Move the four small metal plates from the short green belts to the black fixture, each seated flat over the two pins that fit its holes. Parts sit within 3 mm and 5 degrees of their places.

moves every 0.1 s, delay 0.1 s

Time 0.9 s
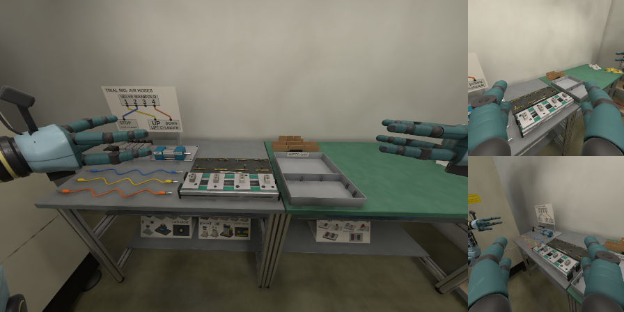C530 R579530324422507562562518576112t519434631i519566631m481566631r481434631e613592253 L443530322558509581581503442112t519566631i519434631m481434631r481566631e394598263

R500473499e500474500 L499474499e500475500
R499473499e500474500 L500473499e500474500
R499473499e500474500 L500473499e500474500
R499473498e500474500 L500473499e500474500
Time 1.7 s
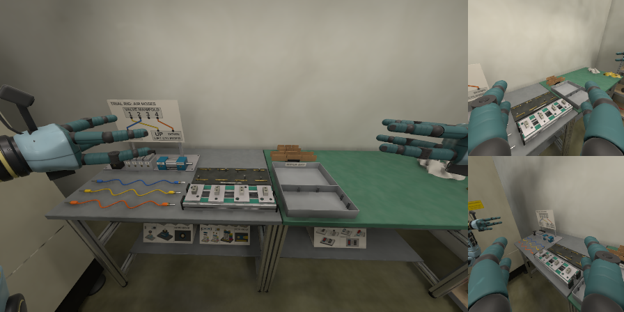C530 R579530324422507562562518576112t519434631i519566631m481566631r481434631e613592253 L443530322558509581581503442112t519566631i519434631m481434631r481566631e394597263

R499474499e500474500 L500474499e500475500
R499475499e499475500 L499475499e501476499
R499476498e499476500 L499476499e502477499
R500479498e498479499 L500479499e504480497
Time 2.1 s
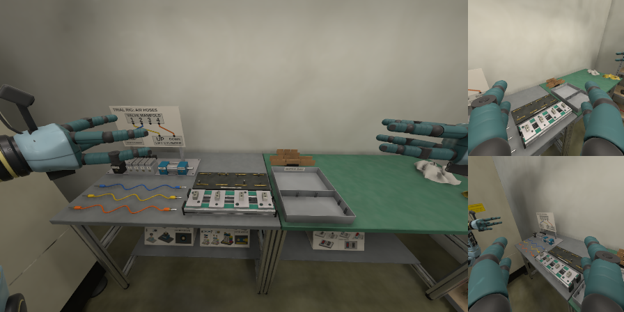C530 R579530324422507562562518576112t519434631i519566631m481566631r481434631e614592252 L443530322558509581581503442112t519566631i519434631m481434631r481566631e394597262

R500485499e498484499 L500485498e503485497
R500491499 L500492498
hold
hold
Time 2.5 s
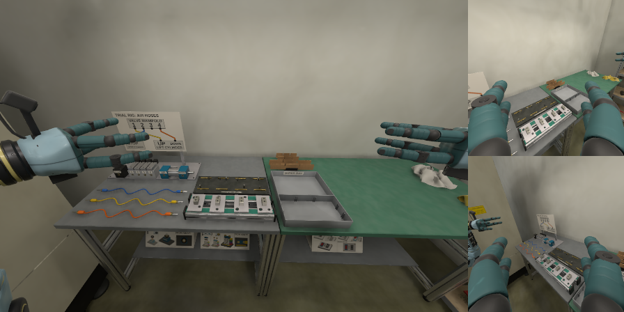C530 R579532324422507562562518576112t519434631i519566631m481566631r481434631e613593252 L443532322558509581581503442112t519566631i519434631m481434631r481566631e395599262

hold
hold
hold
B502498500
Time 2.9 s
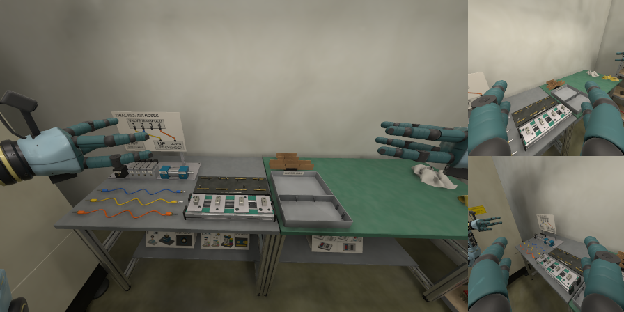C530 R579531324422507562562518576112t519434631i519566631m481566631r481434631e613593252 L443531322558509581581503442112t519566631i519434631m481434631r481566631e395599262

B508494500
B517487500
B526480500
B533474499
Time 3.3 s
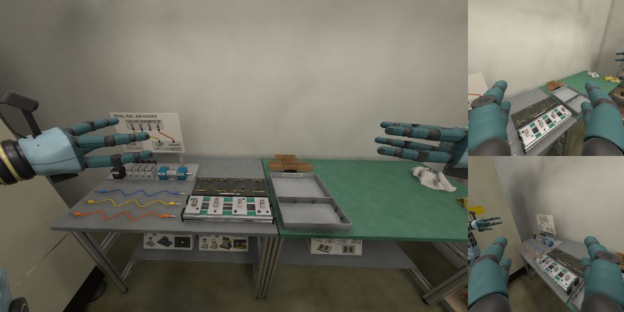C530 R579531325422507562562518576112t519434631i519566631m481566631r481434631e613593253 L444531322558509581581503442112t519566631i519434631m481434631r481566631e396599262

B540469499
B545464499
B549461499
B551460499
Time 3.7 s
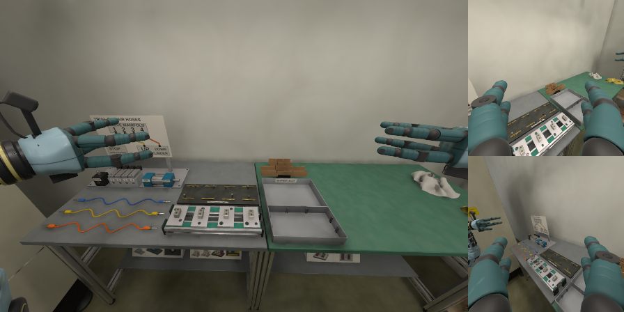C530 R579531324422507562562518576112t519434631i519566631m481566631r481434631e611593250 L443532322558509581581503442112t519566631i519434631m481434631r481566631e393599259

B552460500
B551461500
L499499498 B548462499
B544465499
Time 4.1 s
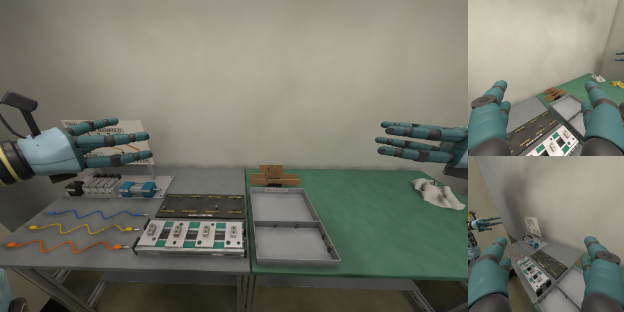C530 R579531324422507562562518576112t519434631i519566631m481566631r481434631e610593249 L443531322558510581581503442112t519566631i519434631m481434631r481566631e393599259

B539470499
B532476499
B524481500
B515488500
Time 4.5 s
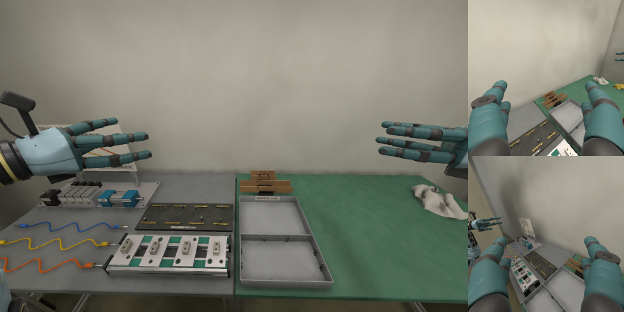C530 R579531324422507562562518576112t519434631i519566631m481566631r481434631e611593250 L443531321558510581581503442112t519566631i519434631m481434631r481566631e393599259

B507495500
hold
hold
hold
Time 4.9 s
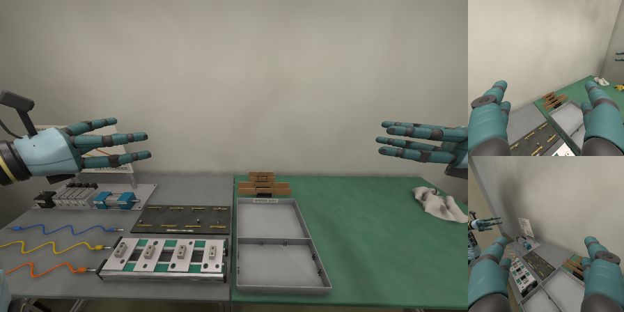C530 R579531324422507562562518576112t519434631i519566631m481566631r481434631e613593252 L443531321558509581581503442112t519566631i519434631m481434631r481566631e395599262

hold
hold
hold
hold
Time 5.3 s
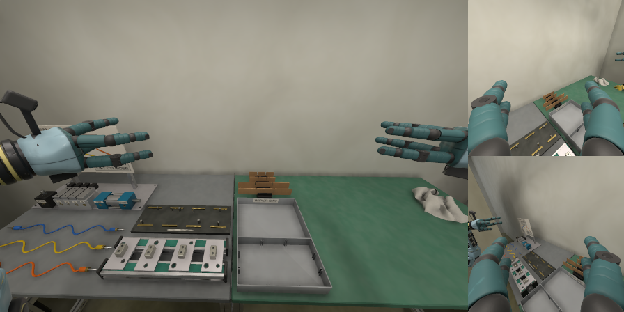C530 R579531324422507562562518576112t519434631i519566631m481566631r481434631e613593252 L443531322558509581581503442112t519566631i519434631m481434631r481566631e395599261

hold
L497505502499499501500t500489500i500511500m500511500r500489500
L494512508497497502500t500488500i500512500m500512500r500488500
L490525516494495504500t500489500i500511500m500511500r500489500
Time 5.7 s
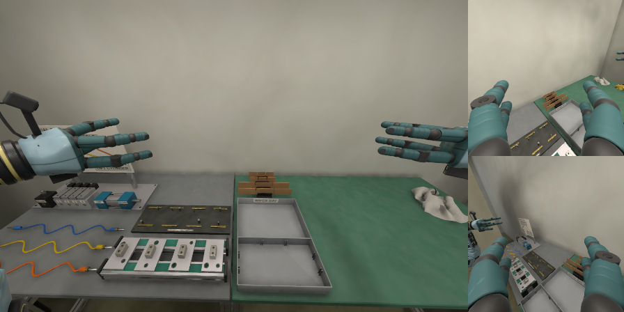C530 R579531324422507562562518576112t519434631i519566631m481566631r481434631e613593252 L443532322557510581582503442105t519560632i519439632m481439632r481561632e395599262

L485536522491493505500t500489500i500511500m500511500r500489500
L482545525489491506500t500489500i500511500m500511500r500489500
L481549525488490507500t500489500i500511500m500511500r500489500
L481552522488490507500t500489500i500511500m500511500r500489500
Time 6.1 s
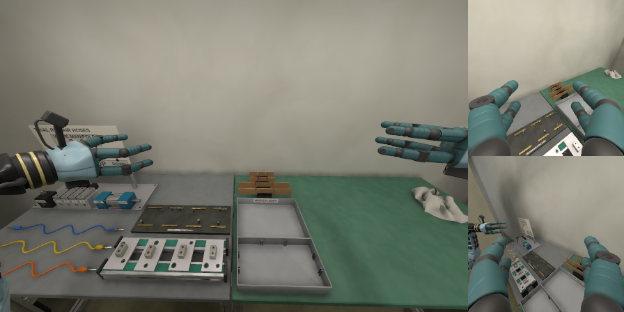C530 R579531324422507562562518576112t519434631i519566631m481566631r481434631e613593252 L438545330550522584586502449078t519546631i519452631m481452631r481548631e395602257

L482554520488490507500t500489500i500511500m500511500r500489500e503511482
L483556517487490506500t500489500i500511500m500511500r500489500
L484557515487490506500t500488500i500511500m500511500r500489500
L485558511487490506500t500495500i500511500m500511500r500489500
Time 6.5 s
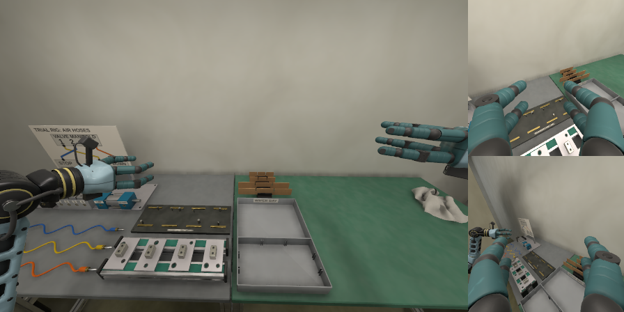C530 R579531324422507562562518576112t519434631i519566631m481566631r481434631e613593252 L431564338538538585591502459052t519533631i519465632m481465632r481535632e396606250

L486559508487490505500t500495500i500505500m500505500r500495500
L487560504486490505500i500502499m500502499r500498499e504508482
L489560501486490504500t500493498i500507498m500507498r500493498e505508483
L490560497485489504500t500499500i500503500m500503500r500497500e505507483
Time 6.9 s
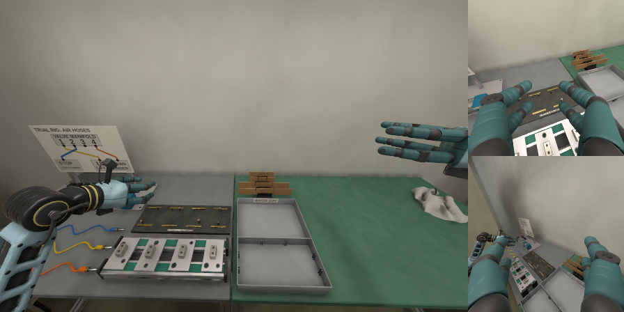C530 R579531324422507562562518576112t519434631i519566631m481566631r481434631e613593252 L427583341527551582595501468040t519527632i519471631m481471631r481529631e397609243

L491559493485489504500t500501500e504506483
L492558488485489504500e505506483
L494558484484489503500e505506483
L496557479484489502500e506506483
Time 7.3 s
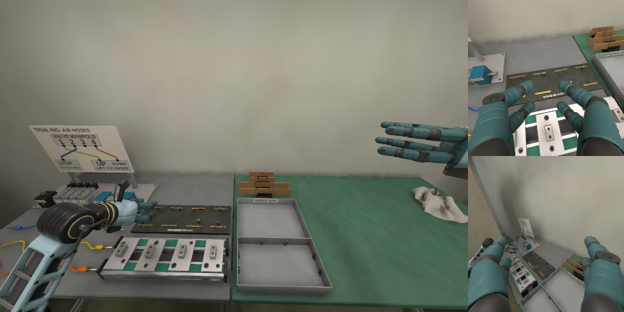C530 R579531324422507562562518576112t519434631i519566631m481566631r481434631e613593252 L423607338513567573598501482036t519526631i519474631m481474631r481526631e399611237

L497555476484489502500e506505483
L498549473484490501500e506505484
L499541474486491501500e506503487
L500529479489493501500
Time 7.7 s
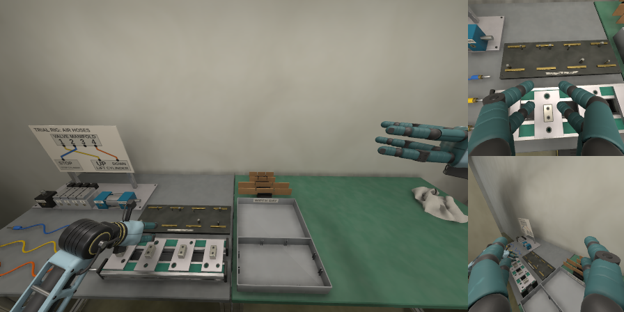C530 R579531324422507562562518576112t519434631i519566631m481566631r481434631e613593252 L422624331504578562600500493036t519526631i519474631m481474631r481526631e401613230

L500519485493495501500
L500513491496497500500
L500510495
L500506498
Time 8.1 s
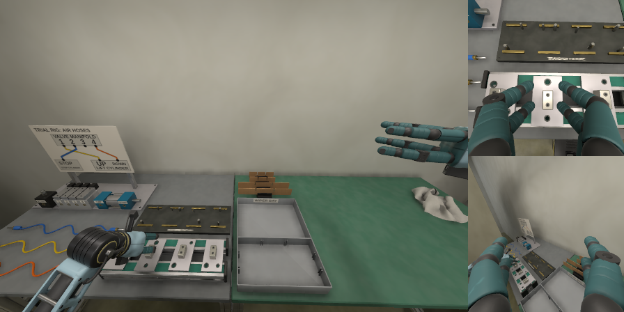C530 R579531324422507562562518576112t519434631i519566631m481566631r481434631e613593252 L422632326500584554600500500036t519526631i519474631m481474631r481526631e403614227

L500503499
hold
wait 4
L499499498
hold
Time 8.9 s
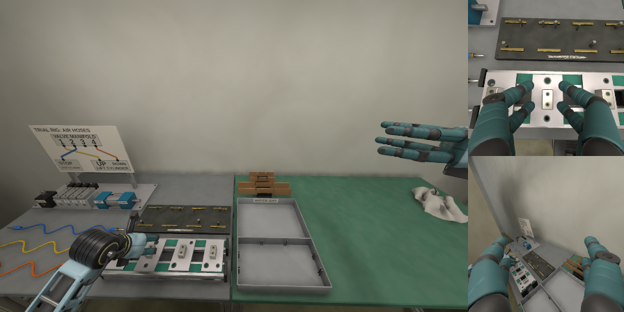C530 R579531324422507562562518576112t519434631i519566631m481566631r481434631e613593252 L422634325500585553600500501036t519526631i519474631m481474631r481526631e403614227

hold
hold
L501502496500501500500
L502506494499502500500
L502511494
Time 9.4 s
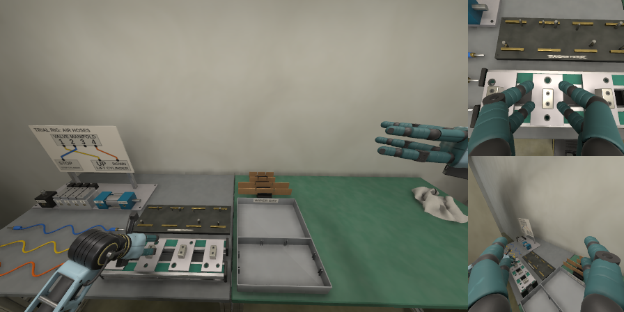C530 R579531324422507562562518576112t519434631i519566631m481566631r481434631e613593252 L422634325500585553600500500036t519526631i519474631m481474631r481526631e403614226

L501514496
L500516498500500500500
L500515499
L500513499
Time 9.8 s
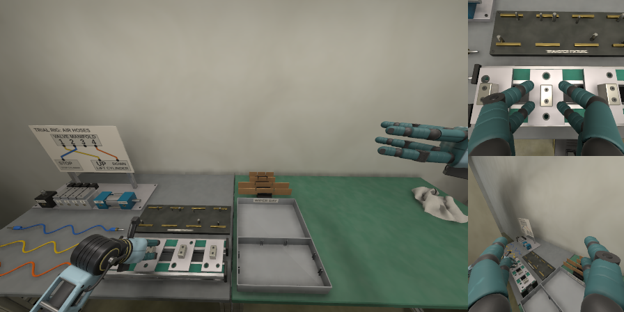C530 R579531324422507562562518576112t519434631i519566631m481566631r481434631e613593252 L423639324501585553600500499036t519526631i519474631m481474631r481526631e403614224

L500510499e505503497
hold
hold
L499502499
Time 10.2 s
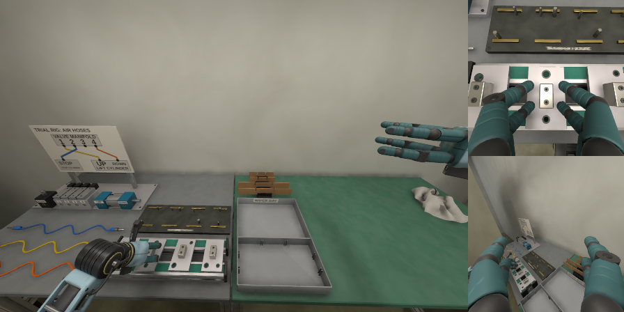C530 R579531324422507562562518576112t519434631i519566631m481566631r481434631e613593252 L423642324501585553600500499036t519526631i519474631m481474631r481526631e404614223

Lt500494500i500507500m500506500r500494500
Lt500488500i500512500m500512500r500488500
Lt500495500i500504500m500505500r500496500
Lt500493498i500512496m500514496r500487496
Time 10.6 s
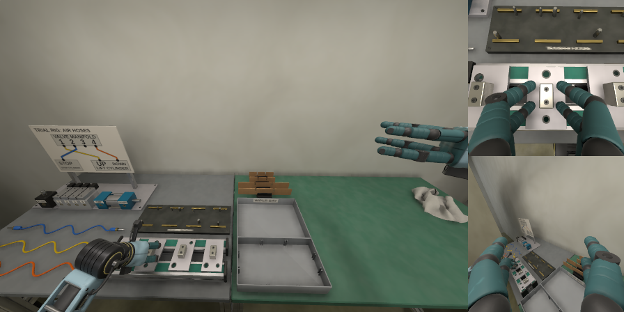C530 R579531324422507562562518576112t519434631i519566631m481566631r481434631e613593252 L423642324500585553600500499026t519521631i519479632m481476632r481522632e404614223

Lt500486494i500523490m500525490r500476490
Lt500478489i500533481m500535481r500465481
Lt500481490i500528483m500533481r500466480
hold
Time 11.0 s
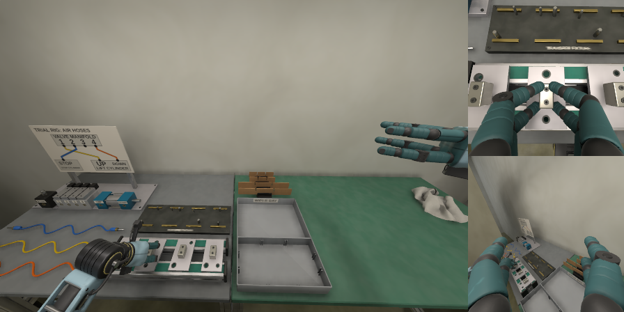C530 R579531324422507562562518576112t519434631i519566631m481566631r481434631e613593252 L423642324501585553600500499005t519511628i519490628m481484630r481517630e405614223

Lt500484492r500466481
L499498499
L500493499
L503483502
L509475507t500486493i500524486m500529484r500469483
L523472518t500484492i500527483m500532482r500467481
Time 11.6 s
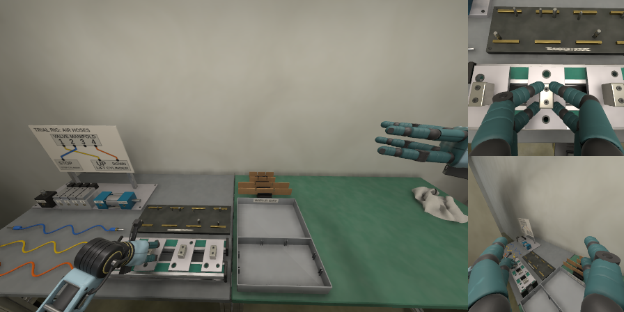C530 R579531324422507562562518576112t519434631i519566631m481566631r481434631e613593252 L423640324501585553600500499005t519511628i519490629m481485630r481516630e404614223

L538474529e498499556
L548479537e496492567
L551485540e497485570
L551491541e503482568
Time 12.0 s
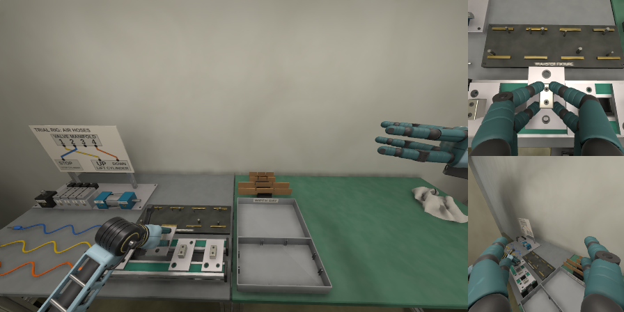C530 R579531324422507562562518576112t519434631i519566631m481566631r481434631e613593252 L434632333500585552600500499005t519511628i519490629m481485630r481516630e403614240

L551494541e511481564
L552497540e518480560
L552499540e523478557
L553502540e528476554
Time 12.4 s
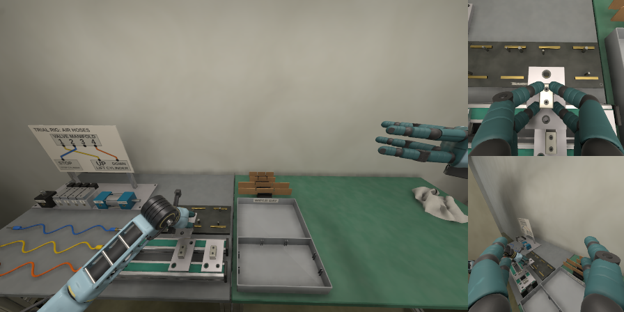C530 R579531324422507562562518576112t519434631i519566631m481566631r481434631e613593252 L452630348500585552600501500005t519511628i519490629m481485630r481516630e406608263

L552505541501500499500e532474550
L552509540e536474545
L548513537e539476538
L537515528e532482527
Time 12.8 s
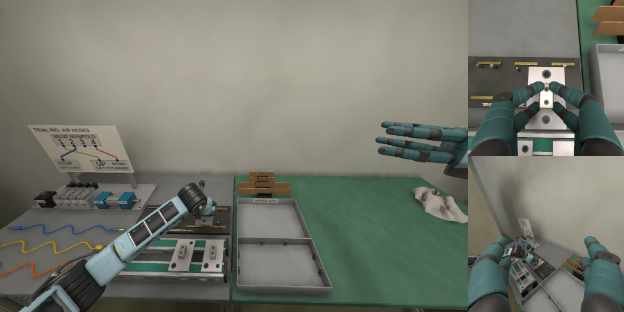C530 R579531324422507562562518576112t519434631i519566631m481566631r481434631e613593252 L470633363499585552600501500005t519511628i519490629m481485630r481516630e416600281

L523516517e523490515
L510515507e511496507
L503514501e504498503
L500511499e501498502
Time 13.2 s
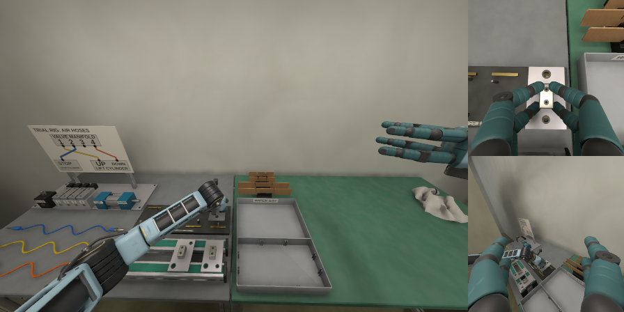C530 R579531324422507562562518576112t519434631i519566631m481566631r481434631e612593251 L480638371500585552600501500005t519511628i519490629m481485630r481516630e425595288

L500508499e500497502
L500506499500500500500e501498502
L499504499e501499501
hold
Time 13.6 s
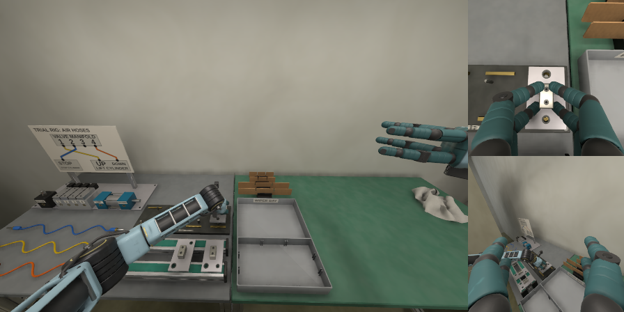C530 R579531324422507562562518576112t519434631i519566631m481566631r481434631e613593252 L480642371500585553600500499005t519511628i519490629m481485630r481516630e425594288

L499500498
hold
hold
hold
L498502499
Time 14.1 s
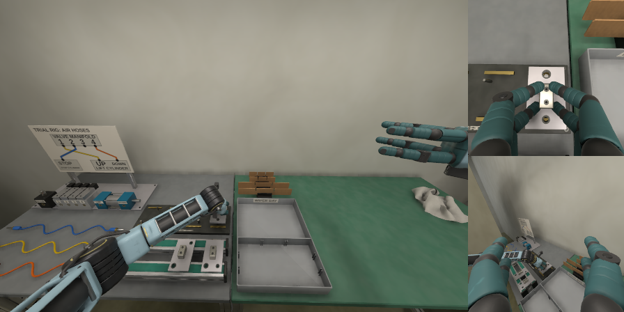C530 R579531324422507562562518576112t519434631i519566631m481566631r481434631e613593252 L480643371500585553600500500005t519511628i519490629m481485630r481516630e425594288

L498505498501500499500
L498506498
L499505498
L499505499
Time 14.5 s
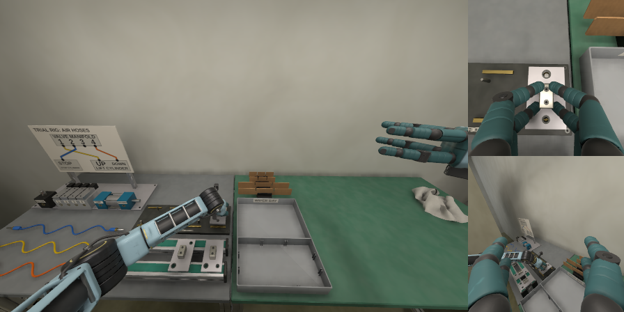C530 R579531324422507562562518576112t519434631i519566631m481566631r481434631e613593252 L480644371500585553600500500005t519511628i519490629m481485630r481516630e425595288

L499506499
L499508499
L499508498
L499507498
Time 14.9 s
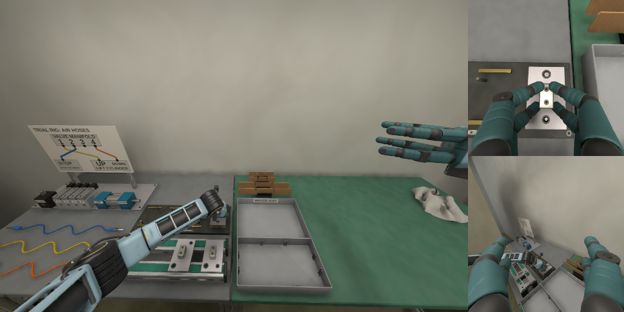C530 R579531324422507562562518576112t519434631i519566631m481566631r481434631e613593252 L480647371501585553600500500005t519511628i519490629m481485630r481516630e425596288

L499505498
L499503499
hold
hold
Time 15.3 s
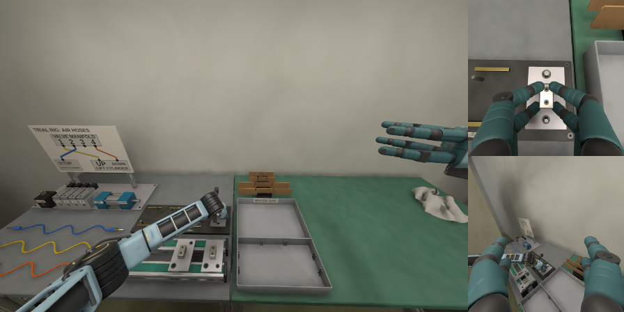C530 R579531324422507562562518576112t519434631i519566631m481566631r481434631e613593252 L480649371501585553600499500005t519511629i519490628m481485630r481516630e425596287

hold
Lt500487494i500521488m500525487r500474487
Lt500496498i500508497m500509497r500491497
Lt500501500i500499500m500499500r500501500
Lt500503500i500497500m500497500r500503500
Lt500506500i500494500m500495500r500505500
Lt500511502i500485502m500491500r500509500
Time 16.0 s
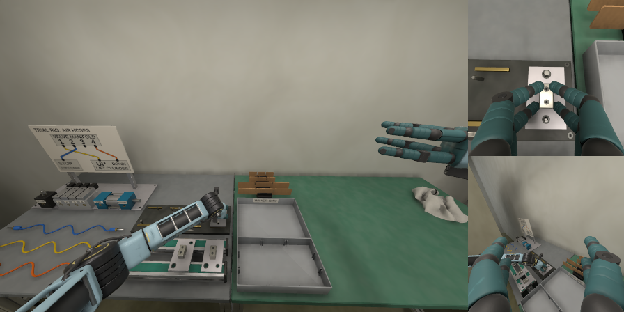C530 R579531324422507562562518576112t519434631i519566631m481566631r481434631e613593252 L480649371501585553600500500008t519513628i519489628m481482630r481519631e426596287

Lt500510502i500485502m500489500r500510500
Lt500508502i500490502m500489501r500509500
Lm500491501r500507500
Lr500502501
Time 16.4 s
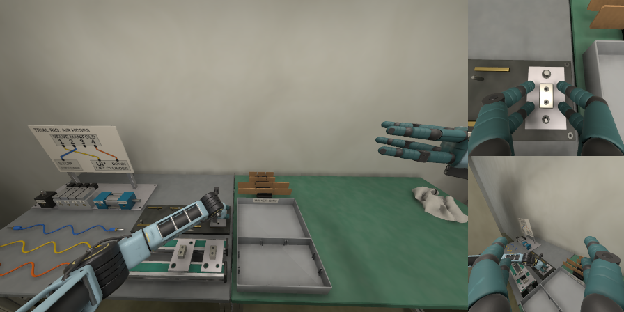C530 R579531324422507562562518576112t519434631i519566631m481566631r481434631e613593252 L480649371501585553600500500033t519524631i519475630m481473630r481528631e425596287

L499499499r500497500
L499493499t500501500m500497501r500496500
L498484498m500498501
L495472493m500503500r500498500
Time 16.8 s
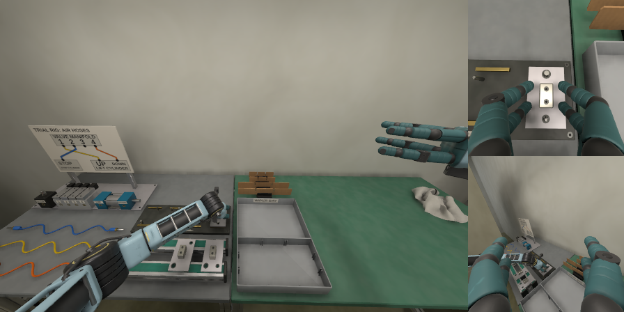C530 R579531324422507562562518576112t519434631i519566631m481566631r481434631e613593252 L480648371500585553600500500035t519526631i519474631m481469631r481527631e425596287

L490465484m500505500
L481464469
L472468457m500503500
L466475447m500502500
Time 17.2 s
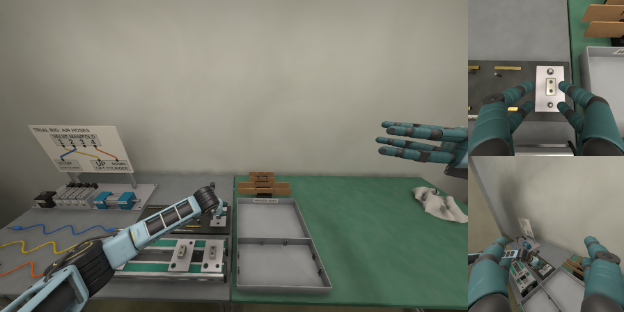C530 R579531324422507562562518576112t519434631i519566631m481566631r481434631e613593252 L476637364501584554600499500036t519526631i519474631m481472631r481526631e418594286

L464481443
L463487441
L463491440498499501500
L464495440
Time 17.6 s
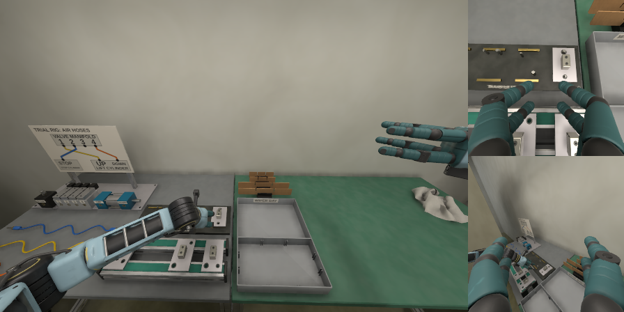C530 R579531324422507562562518576112t519434631i519566631m481566631r481434631e613593252 L465630345501584554600499499036t519526631i519474631m481474631r481526631e401592277

L465499442
L472504453
L480508467
L489510483
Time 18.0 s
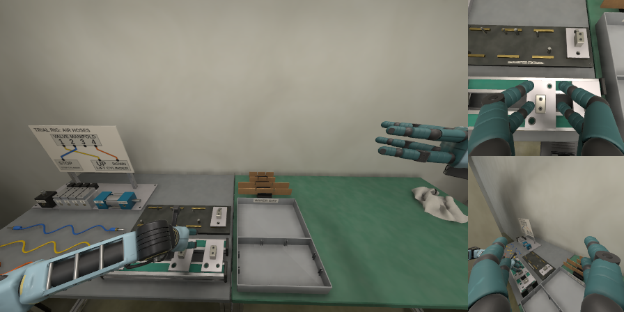C530 R579531324422507562562518576112t519434631i519566631m481566631r481434631e613593252 L454630327500584554600500500036t519526631i519474631m481474631r481526631e387585264

L495511492
hold
hold
hold
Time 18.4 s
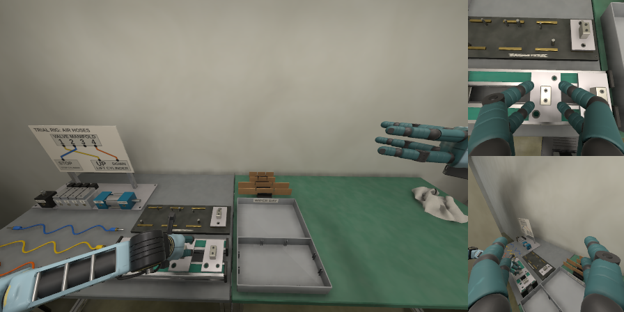C530 R579531324422507562562518576112t519434631i519566631m481566631r481434631e613593252 L452633324500585553600500500036t519526631i519474631m481474631r481526631e384584260

L500500499
hold
hold
L499508500
L499515500501501500500
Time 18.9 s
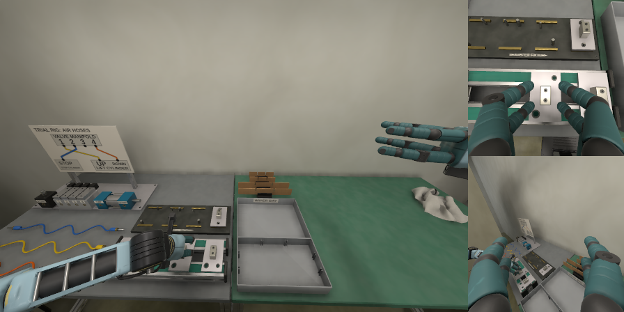C530 R579531324422507562562518576112t519434631i519566631m481566631r481434631e613593252 L453634324500585553600500500036t519526631i519474631m481474631r481526631e384584260

L499521499
L499520499
L500516499
L500512499
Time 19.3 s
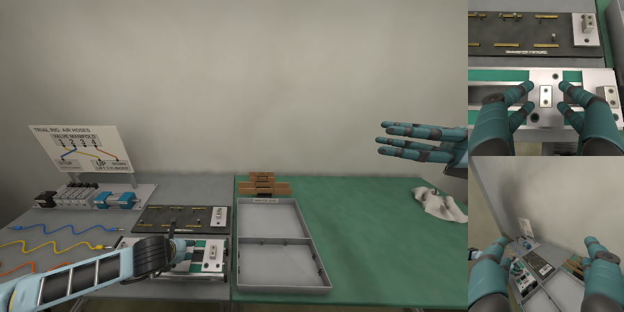C530 R579531324422507562562518576112t519434631i519566631m481566631r481434631e613593252 L452639324500585553600500499036t519526631i519474631m481474631r481526631e385586259

hold
hold
hold
Lt500495500i500505500m500506500r500495500
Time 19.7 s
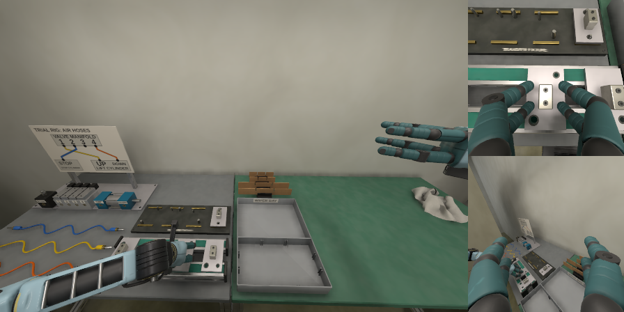C530 R579531324422507562562518576112t519434631i519566631m481566631r481434631e613593252 L452642324500584554600500499036t519526631i519474631m481474631r481526631e385587259

Lt500488500i500512500m500512500r500489500
Lr500489500
L500502499t500498499i500504499m500506498r500496499
Lt500492497i500514495m500517494r500485495
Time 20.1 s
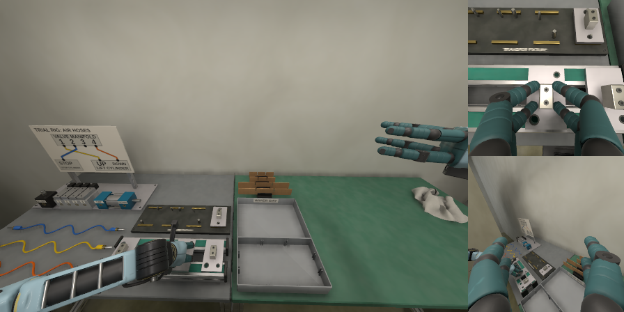C530 R579531324422507562562518576112t519434631i519566631m481566631r481434631e613593252 L452642324500585553600500499016t519516631i519484631m481481631r481518631e385587259

Lt500484492i500525487m500527487r500473487
Lt500479489i500531481m500534481r500467481
Lt500484492i500527484
Lm500532482
L500497499
L499492499
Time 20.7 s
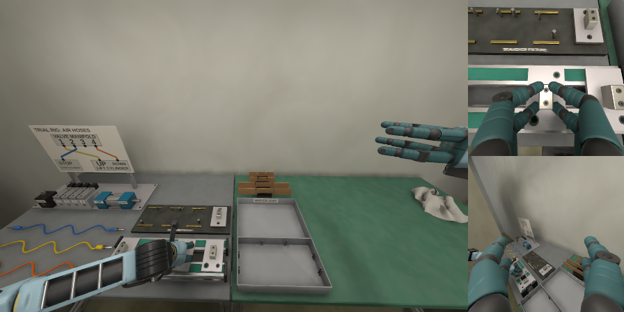C530 R579531324422507562562518576112t519434631i519566631m481566631r481434631e613593252 L452642324500584554600500499005t519511628i519489629m481484630r481516630e385587259

L496483502
L490475507t500486493i500524486m500529485r500471484
L477472518t500488494i500521488m500525487r500474487
L465474530t500486493i500524486m500529485r500471485
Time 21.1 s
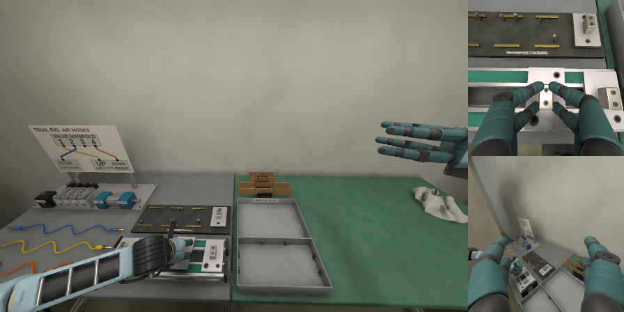C530 R579531324422507562562518576112t519434631i519566631m481566631r481434631e613593252 L451638325501585553600500499005t519511628i519490629m481484630r481516630e384585259

L455480539t500484491i500527483m500532482r500468481
L451485542
L449490543
L449494543r500468482
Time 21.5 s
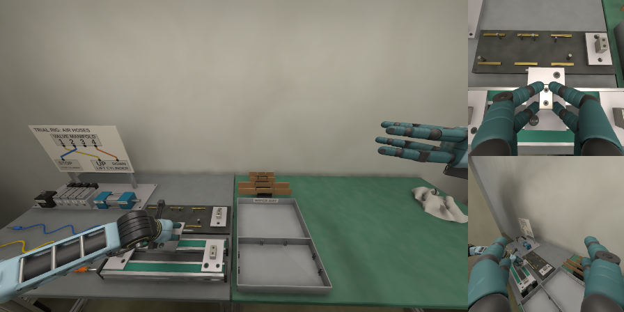C530 R579531324422507562562518576112t519434631i519566631m481566631r481434631e613593252 L440632335500585553600500499005t519511628i519490629m481484630r481516630e380577257

L449497543
L449499543
L449503543
L449506543
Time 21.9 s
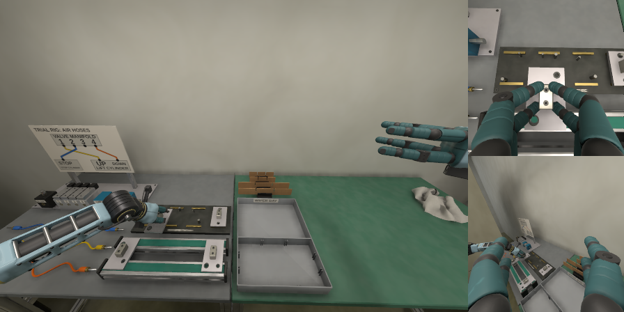C530 R579531324422507562562518576112t519434631i519566631m481566631r481434631e613593252 L420630352501585553600500499005t519511628i519490629m481484630r481516630e380575258

L450510541
L454514538
L466517528
L478518517
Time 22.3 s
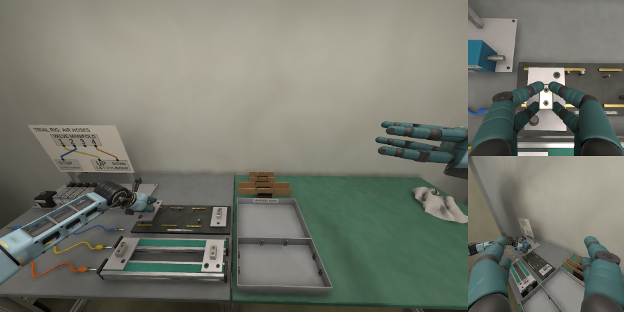C530 R579531324422507562562518576112t519434631i519566631m481566631r481434631e613593252 L404633365501585553600499499005t519511628i519490629m481484630r481516630e384578263

L490517507
L497514502
L501511499
L501508498
